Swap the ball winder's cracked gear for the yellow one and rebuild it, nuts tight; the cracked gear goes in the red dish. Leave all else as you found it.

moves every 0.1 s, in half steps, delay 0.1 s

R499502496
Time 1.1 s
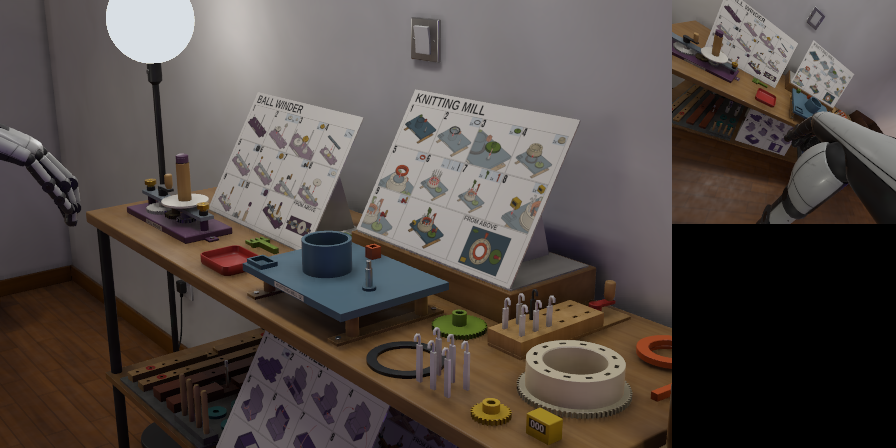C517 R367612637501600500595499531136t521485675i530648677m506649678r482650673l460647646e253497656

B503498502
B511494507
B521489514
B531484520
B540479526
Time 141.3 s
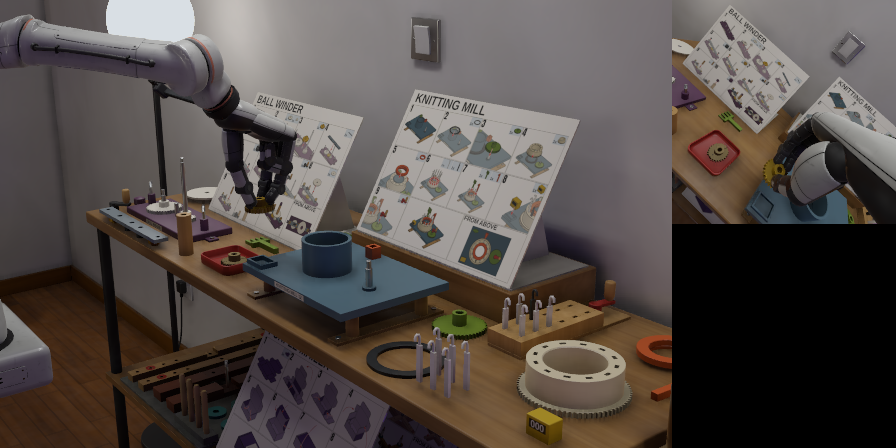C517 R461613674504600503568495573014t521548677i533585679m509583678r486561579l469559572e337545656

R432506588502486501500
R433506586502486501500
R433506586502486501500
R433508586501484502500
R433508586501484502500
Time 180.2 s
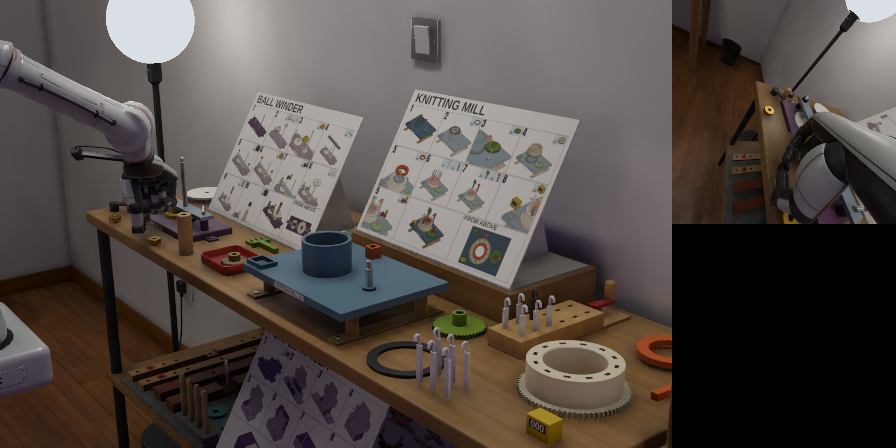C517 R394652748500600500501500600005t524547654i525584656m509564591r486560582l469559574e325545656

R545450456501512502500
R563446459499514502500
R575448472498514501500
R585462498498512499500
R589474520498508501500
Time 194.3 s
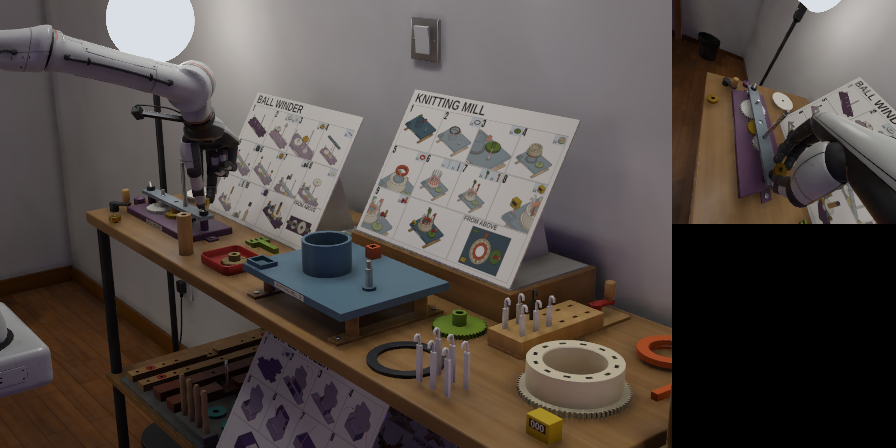C517 R427635747500600500508500600018t521547676i534586678m509586678r486561579l469559572e341546665

hold
hold
R498502499
R498506499501504498500
R499504498501526498500
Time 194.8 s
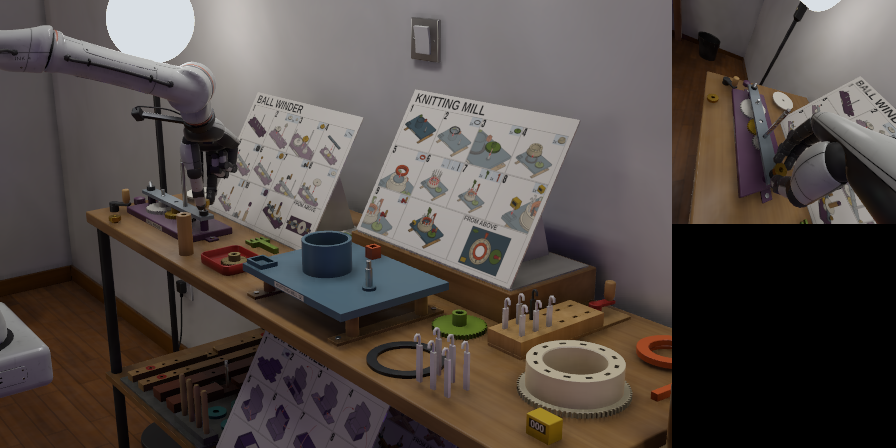C517 R427636747500600500509500600018t521547676i534586678m509586678r486561579l469559572e341546665

R499500498500550500500
R499498498500558500500
R499498498499554498500
R499500498499544498500t501512497i499494498m500495498
R499498498499524498500t500503500i500499500m500499500
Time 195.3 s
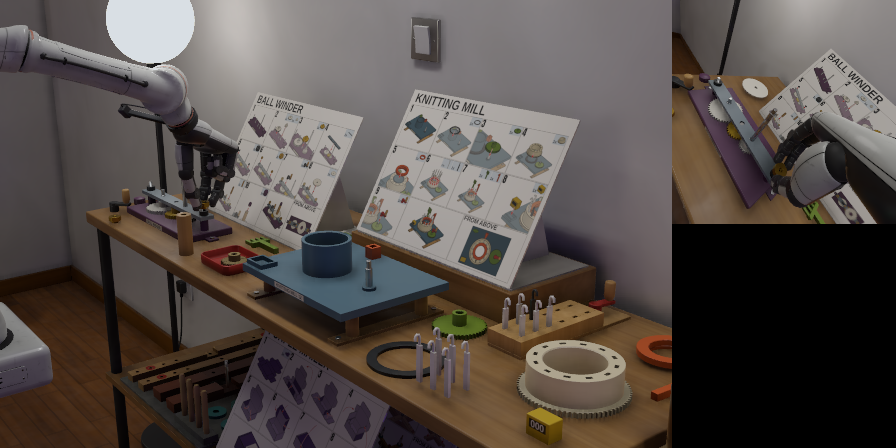C517 R427636747499600501554500584018t521547676i534586678m509586678r486561579l469559572e331545660

R499498498499508498500t500499500i500501500m500501500
Rt500499500i500502500m500501500
Rt500498500i500502500m500502500
Rt500498500i500502500m500502500
Rt500493500i500507500m500507500r500499502l500499502
Ri499507500r500495505l501496504
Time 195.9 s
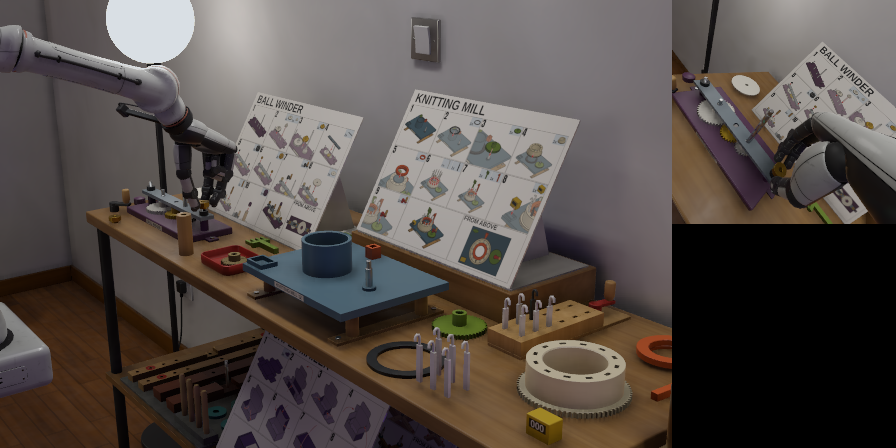C517 R427636747500600500557500582025t521544677i534589678m509589678r486561579l469559572e330545659

Ri499505500r500499507l501497507
Rr500499505l501499504
Rr500500503l500500503
Rr500501505l500500502
R490500503l500500502
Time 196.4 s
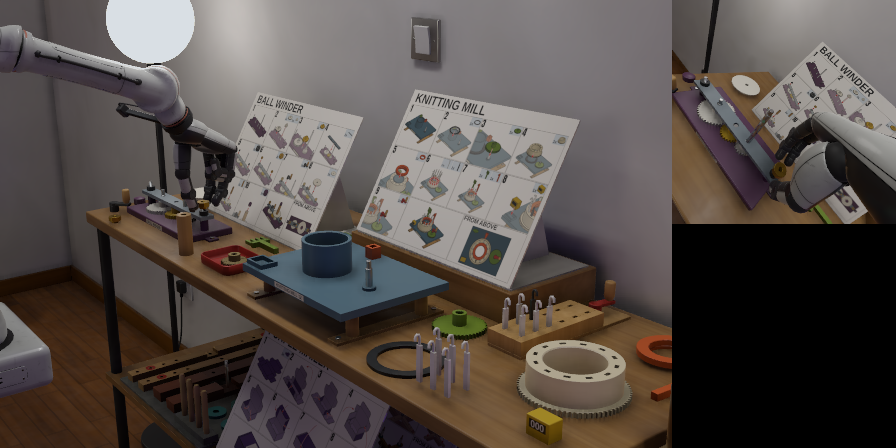C517 R427636747500600500557500582036t521538677i533595678m509595678r486558587l469556579e330545659

R461500516r500501504l501500502
R448498513r500499502l501500502
R485498477l501500502
R534498446r500499502l500500503
R569500449r500499502
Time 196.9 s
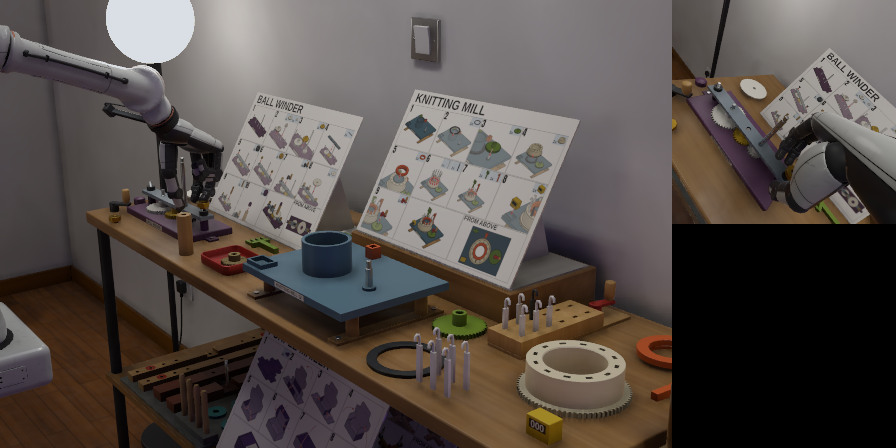C517 R421635746501600501556499583041t521538677i533595678m510604680r486558592l470556582e326545657

R572502475m499488497
R549502517i498491499
R511500553m500499500
R466500562i500499500m500501500
R438498543
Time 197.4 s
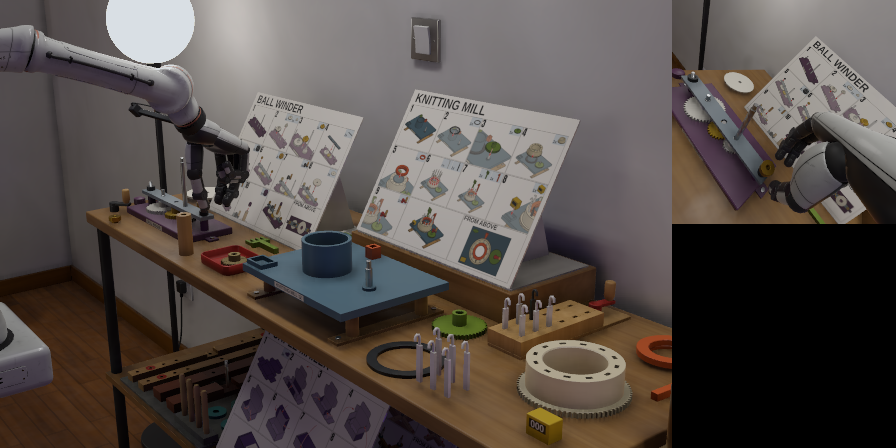C517 R432636749499600500556501583037t519536677i533594678m509594678r486557594l469556584e334545662

R426498511t507506499i500501500m500501500
R444500479t507509499
R491500446t501502500
R536498438
R570500448
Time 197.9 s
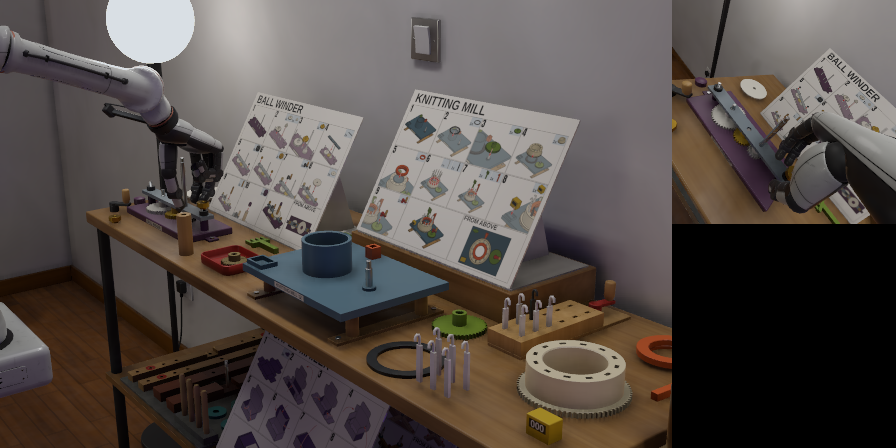C517 R421635746501600501556499583040t522538677i533595678m510604680r486557594l469556584e326545656

R572504475m499488497
R549504517i498491499
R511500553m500499500
R467498559i500499500
R438498543i500501500m500501501
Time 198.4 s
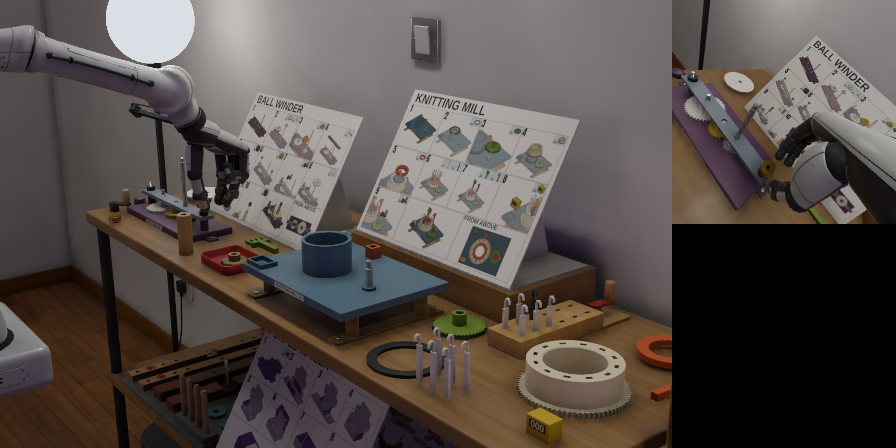C517 R432636749499600500556500583037t519536677i533594678m509594678r486557594l469556584e334545662

R425498513m500501500
R444498479t507509499
R491498446t501502500
R536500438
R570502448t499499500
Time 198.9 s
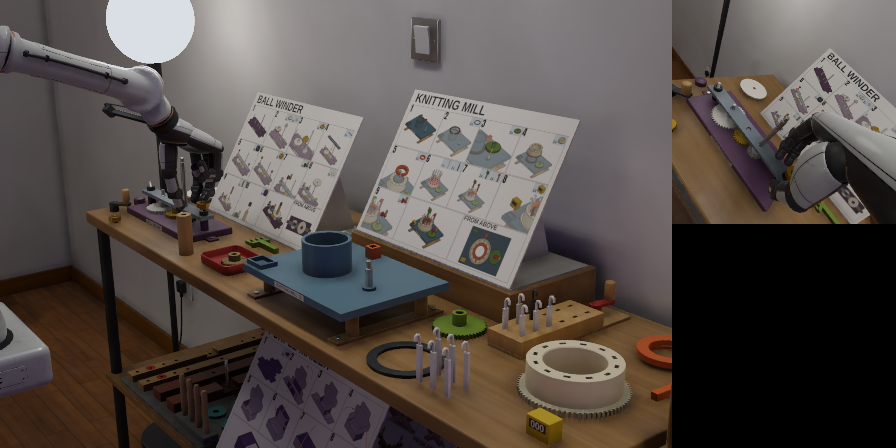C517 R421635746501600501556499583040t522538677i533595678m510604680r486557594l469556584e326545656

R572502475m498488497
R549502517i498492499m499495499
R511500553i500496499m500499500
R467500559i500499500m501501501
R438498543
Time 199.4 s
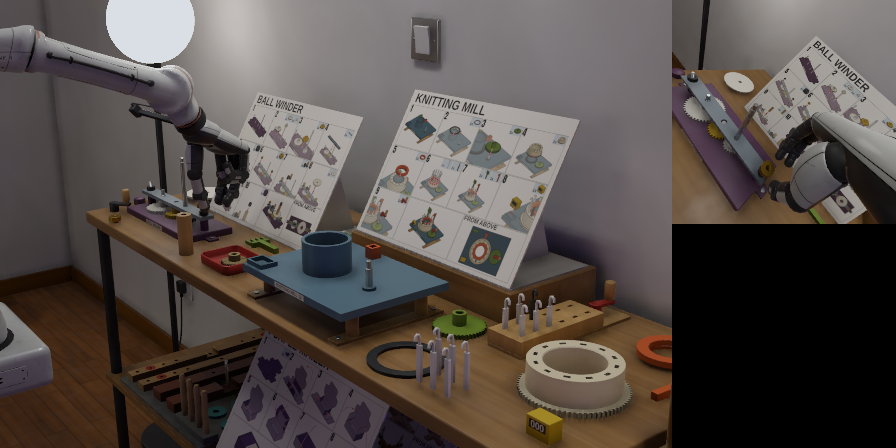C517 R432636749499600500556501583037t519535677i534594678m509594678r486557594l469556584e334545662

R424498512t507506499i500501500m500501500
R444500479t507510499
R491500446t501502500
R536498438
R570500448
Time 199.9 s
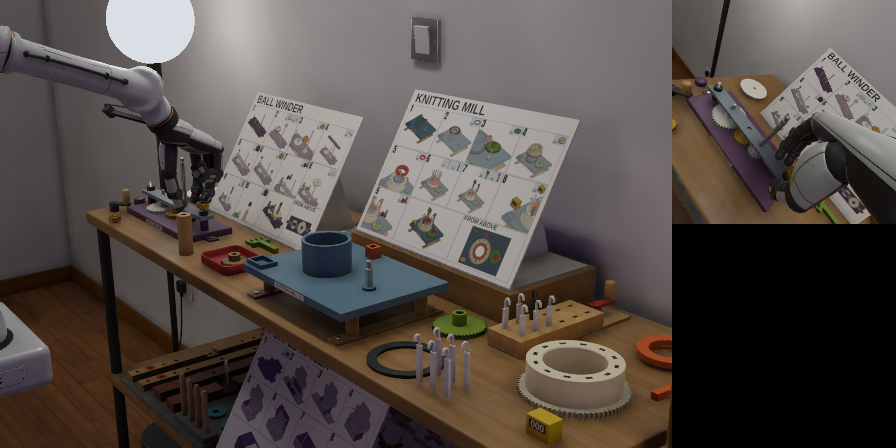C517 R421636746501600501556499583039t522539677i534595678m510604680r486557594l469556584e326545656

R572502475m499489497
R550504515i498492499
R511500551m500499500
R465498560m500501501
R436498546i500501500
